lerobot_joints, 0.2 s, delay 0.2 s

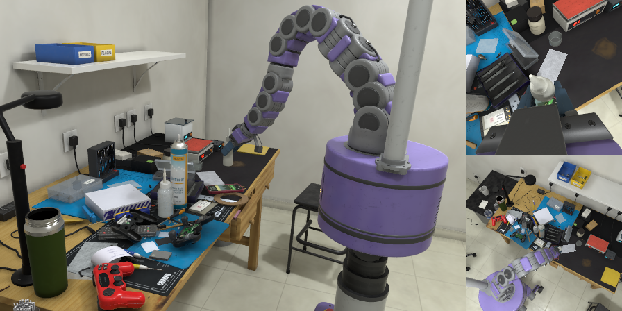R joints 16 16 7 32 -3 -13 -14, 582 -162 159, 65 -15 -75, -23 -97 -1, 40. Torso joints 153. Base. Camera -49 1229 633, 38 -87 -31, -91 -42 5
{"j1.pos": 16.1, "j2.pos": 16.2, "j3.pos": 7.3, "j4.pos": 32.3, "j5.pos": -3.3, "j6.pos": -13.0, "j7.pos": -13.6, "grip.pos": 43, "t1.pos": 153.1, "forward.pos": 0.0, "left.pos": 0.0, "turn_left.pos": 0.0}

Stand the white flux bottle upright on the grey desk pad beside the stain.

{"j1.pos": 21.1, "j2.pos": 17.5, "j3.pos": 6.9, "j4.pos": 29.3, "j5.pos": 4.3, "j6.pos": -10.7, "j7.pos": -13.1, "grip.pos": 38, "t1.pos": 153.1, "forward.pos": 0.0, "left.pos": 0.2, "turn_left.pos": 0.0}
